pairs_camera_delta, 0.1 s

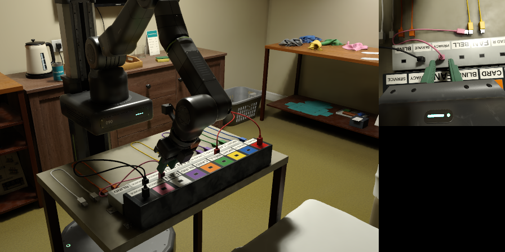R -63 111 984, -35 64 69, 74 -26 62, 28. Base. Camera 566, 0 -93 -38

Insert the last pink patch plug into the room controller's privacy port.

position x=+4 y=-46 z=-25 rotation rx=-1.7 ry=+0.3 rz=-7.3 | base forward=+0 left=+0 turn_left=+0.0
